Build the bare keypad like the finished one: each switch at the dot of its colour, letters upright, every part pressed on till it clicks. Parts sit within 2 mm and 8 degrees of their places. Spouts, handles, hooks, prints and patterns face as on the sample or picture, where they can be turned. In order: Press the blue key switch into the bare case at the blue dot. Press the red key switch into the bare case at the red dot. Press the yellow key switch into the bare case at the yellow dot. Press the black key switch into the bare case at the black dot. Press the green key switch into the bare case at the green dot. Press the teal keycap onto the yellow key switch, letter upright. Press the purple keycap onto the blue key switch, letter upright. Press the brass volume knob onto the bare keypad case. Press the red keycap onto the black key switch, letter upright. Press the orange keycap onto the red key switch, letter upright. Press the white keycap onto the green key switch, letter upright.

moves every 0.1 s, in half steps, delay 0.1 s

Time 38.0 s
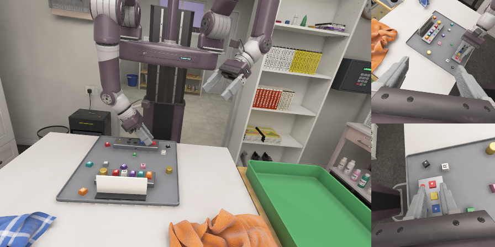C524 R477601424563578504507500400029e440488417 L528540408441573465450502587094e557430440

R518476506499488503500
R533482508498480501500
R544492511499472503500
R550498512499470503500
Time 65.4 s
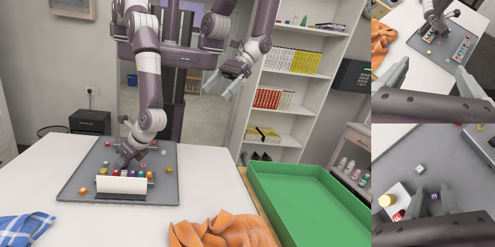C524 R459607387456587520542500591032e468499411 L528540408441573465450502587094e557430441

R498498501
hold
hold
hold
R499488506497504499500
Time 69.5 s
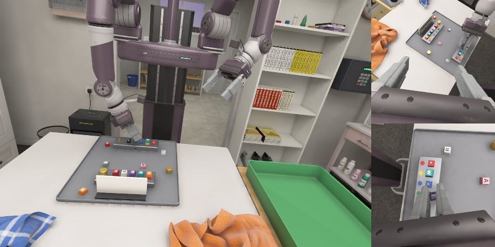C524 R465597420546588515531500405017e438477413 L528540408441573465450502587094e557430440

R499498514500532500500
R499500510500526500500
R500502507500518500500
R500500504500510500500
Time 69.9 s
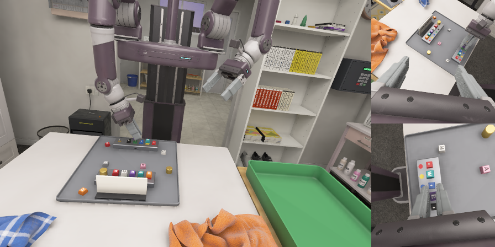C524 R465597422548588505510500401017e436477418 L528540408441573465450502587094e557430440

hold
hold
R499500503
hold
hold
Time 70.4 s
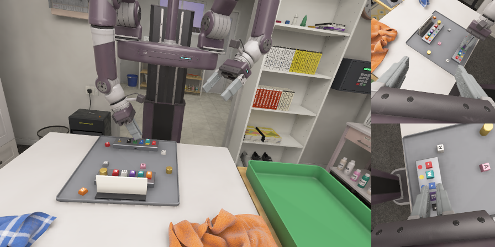C524 R465597422548588504507500400017e437477419 L528540408441573465450502587094e557430440

R509500504
R519502507
R523502507
R522502505
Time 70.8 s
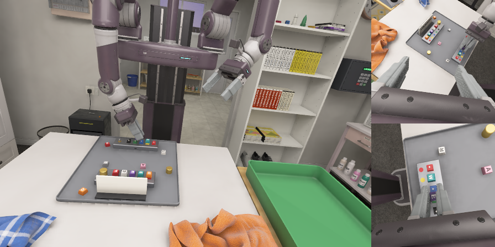C524 R468598423548588504508501400017e439478420 L528540408441573465450502587094e557430440

R515504505
R508506505
R501506502
R498506501
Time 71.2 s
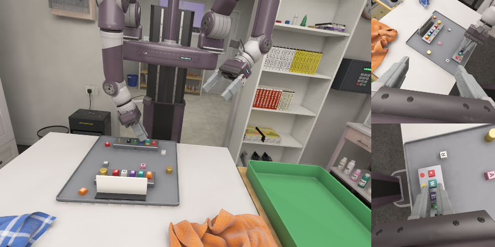C524 R471599423548588504507500400017e442479420 L528540408441573465450502587094e557430440

R499508503
R499510503498500501500
R499510503
R499512503
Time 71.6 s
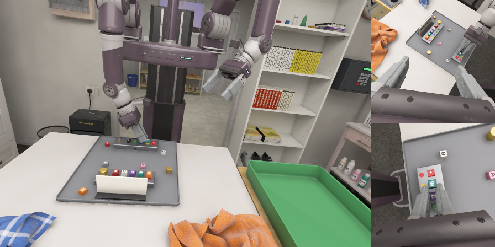C524 R471600423548588503508500400017e442481420 L528540408441573465450502587094e557430440

hold
hold
R499510503
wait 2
R499504503
R499500503500500500514
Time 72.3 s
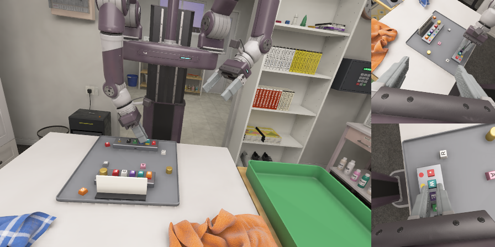C524 R471601423548588503508499400017e442481420 L528540408441573465450502587094e557430440

hold
hold
hold
R498494501 L499500503500500500485
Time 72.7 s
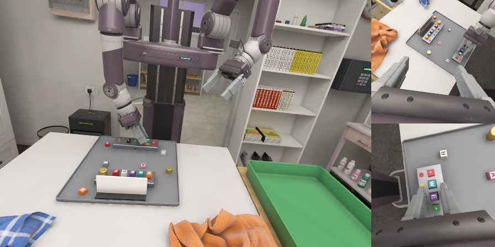C524 R471601423548588503508499400031e442481421 L528540408441573465450502587094e557430440

R494484499500502500500 L494512499500502500500
R486474497500504500500 L488526496500504500476
R468468494501508497500 L481544488500508500500
R447464486500512496500 L474560485501510497486
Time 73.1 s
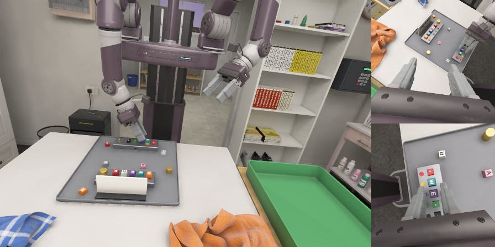C524 R469597423548588502506499400031e441478421 L527544407440573466452501588065e557433438

R429462480499518494500 L470574481501512497500
R416460479499520494500 L466582479501514497485
R412462479500522493500 L466584479501514497500
R413464476500522493500 L467580480501512497500
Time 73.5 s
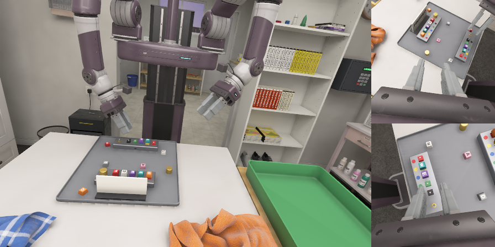C524 R453589418552585495492498400031e425471421 L520560402438574473461501592036e555447427

R412464475499522494500 L473568483499510498500
R410464476499522494500 L481552488499508498500
R411466477498522492500 L489534493499506498500
R410468476498522492500 L493518497
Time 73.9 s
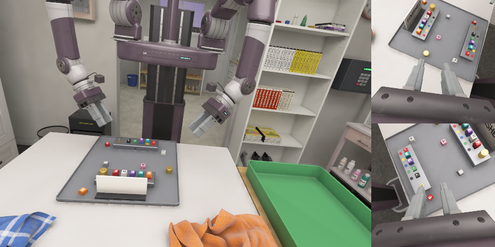C524 R434581413555582485476498403031e406465425 L515574398437574478468501595036e551462419

R408468477499522494500
R410466476499522494500
R413468476499520494500
R415470477499520494500
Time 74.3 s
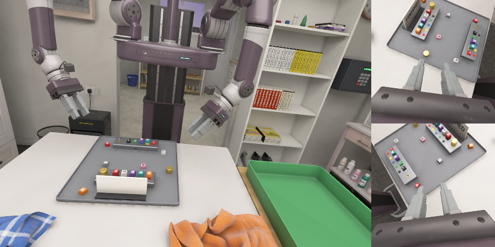C524 R415574408556579475461498408031e392461432 L514575398437575478468501595036e550464418

R430476482500518496500
R445480487500514496500
R467488492
R482492494499504498500
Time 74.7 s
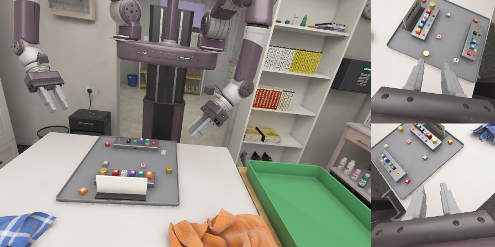C524 R400570404556577468450500413031e384460436 L514575398437575478468501595036e550464418

hold
hold
hold
hold
hold
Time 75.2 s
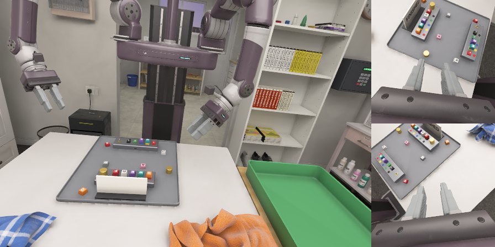C524 R399569403556576467449500414031e383460437 L514575398437575478468501595036e550464418

R504498502 L502498503
L503498505
R504498502
R502498503
L501498502
